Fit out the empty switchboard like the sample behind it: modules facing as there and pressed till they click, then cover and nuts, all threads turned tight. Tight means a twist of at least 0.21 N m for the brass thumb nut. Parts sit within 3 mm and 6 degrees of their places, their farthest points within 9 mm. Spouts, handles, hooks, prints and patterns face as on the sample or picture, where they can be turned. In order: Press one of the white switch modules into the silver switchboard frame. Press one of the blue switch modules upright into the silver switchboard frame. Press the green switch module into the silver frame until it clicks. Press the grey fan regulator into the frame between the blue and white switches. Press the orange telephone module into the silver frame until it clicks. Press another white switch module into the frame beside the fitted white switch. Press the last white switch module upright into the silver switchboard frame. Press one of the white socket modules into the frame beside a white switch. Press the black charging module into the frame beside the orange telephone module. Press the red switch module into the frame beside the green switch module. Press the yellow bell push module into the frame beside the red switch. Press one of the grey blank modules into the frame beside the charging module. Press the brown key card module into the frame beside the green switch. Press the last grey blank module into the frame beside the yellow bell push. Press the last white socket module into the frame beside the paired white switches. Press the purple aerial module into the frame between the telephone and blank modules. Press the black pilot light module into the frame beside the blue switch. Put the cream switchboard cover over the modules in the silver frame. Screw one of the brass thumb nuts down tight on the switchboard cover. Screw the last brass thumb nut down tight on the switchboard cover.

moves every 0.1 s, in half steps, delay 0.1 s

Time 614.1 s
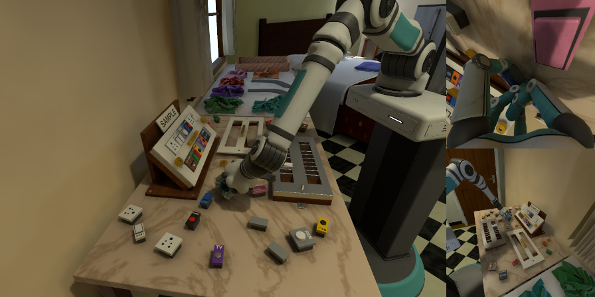C530 R497623400457578546427500432033t500461646i480507591m507513646r487516649l514504617e580498409

Rm500497499
Rr500497499
Rt500497499m501501500r500501500
hold
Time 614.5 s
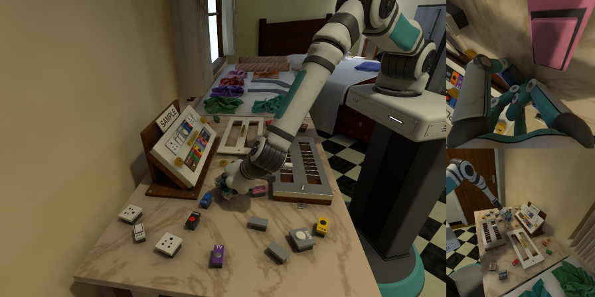C530 R497623400457578546427500432033t500460648i480507591m506512645r487515649l514504617e580498409

Rt500497499
Rt500497499m501500501r500499500
Rt500495500r500499500
Rt500494500
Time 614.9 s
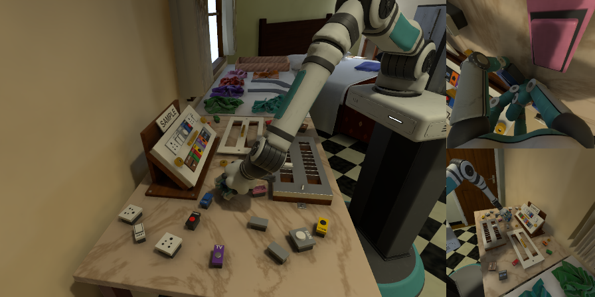C530 R497623400457578546427500432036t500455646i480507591m505512645r487516649l514504617e580498409

Rt500493501
Rt500494500
Rt500494500
hold
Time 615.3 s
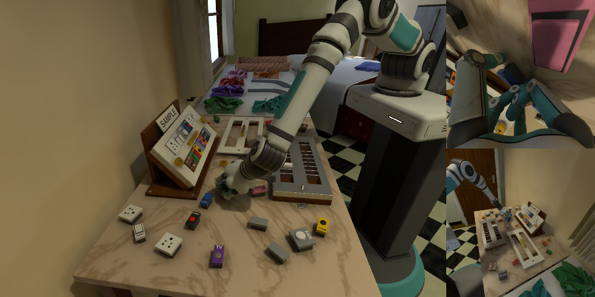C530 R497623400457578546427500432041t500447647i480507591m504512645r487515649l514504617e580498409

hold
hold
R498498499
R493496496
hold
